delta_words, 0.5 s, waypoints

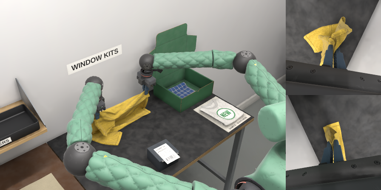R -1 1065 1476, -6 100 7, 64 9 -77, 4. L -257 1066 1266, -5 100 7, -64 -9 77, 5. Base. Camera 1223, -1 59 81, 100 2 0

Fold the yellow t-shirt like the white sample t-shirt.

R right 0 tipaway 0 close 4 L right 0 tipaway 0 close 5 B500500500
